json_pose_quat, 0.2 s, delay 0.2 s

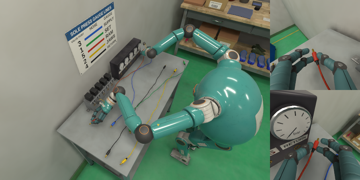R 708 -176 70, 63 -57 -53, -51 -82 27, 12, tips 0 -13 148, 12 23 146, -12 9 144. L 589 560 69, 26 80 -53, 85 -46 -27, 12, tips 0 13 146, 12 -23 147, -12 -9 144. Base. Camera 119 792 945, 36 -51 -78, -81 -58 1
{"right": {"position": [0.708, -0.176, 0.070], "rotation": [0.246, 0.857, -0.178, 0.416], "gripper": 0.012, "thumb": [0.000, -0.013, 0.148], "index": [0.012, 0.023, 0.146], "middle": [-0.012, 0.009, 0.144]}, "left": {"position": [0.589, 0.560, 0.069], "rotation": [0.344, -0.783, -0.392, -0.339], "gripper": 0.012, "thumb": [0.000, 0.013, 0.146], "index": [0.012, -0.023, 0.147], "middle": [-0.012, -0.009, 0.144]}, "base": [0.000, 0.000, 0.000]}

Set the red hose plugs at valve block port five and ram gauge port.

{"right": {"position": [0.687, -0.148, 0.081], "rotation": [0.210, 0.869, -0.103, 0.436], "gripper": 0.000, "thumb": [0.000, -0.001, 0.144], "index": [0.012, 0.024, 0.147], "middle": [-0.012, -0.009, 0.135]}, "left": {"position": [0.585, 0.506, 0.083], "rotation": [0.306, -0.821, -0.308, -0.370], "gripper": 0.000, "thumb": [0.000, 0.000, 0.141], "middle": [-0.012, 0.011, 0.134]}}
